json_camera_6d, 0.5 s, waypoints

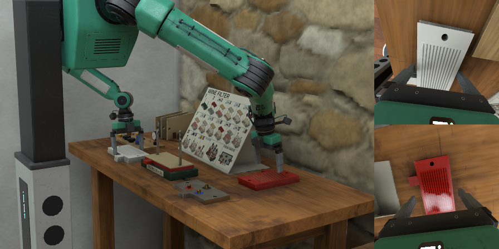R 290 143 2019, 14 94 30, 53 18 -83, 110. L -243 106 2366, 9 99 7, 85 -11 51, 110. Base. Camera 1457, 0 -98 -21
{"right": {"position": [0.290, 0.143, 2.019], "rotation": [0.838, -0.271, 0.473, 0.527, 0.185, -0.829], "gripper": 0.110}, "left": {"position": [-0.243, 0.106, 2.366], "rotation": [-0.518, -0.012, 0.855, 0.851, -0.108, 0.514], "gripper": 0.110}, "base": [0.000, 0.000, 0.000]}

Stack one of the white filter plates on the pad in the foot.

{"right": {"position": [0.290, 0.143, 2.019], "rotation": [0.838, -0.271, 0.473, 0.527, 0.185, -0.829], "gripper": 0.110}, "left": {"position": [-0.243, 0.106, 2.366], "rotation": [-0.523, -0.011, 0.852, 0.848, -0.108, 0.519], "gripper": 0.090}, "base": [0.000, 0.000, 0.000]}
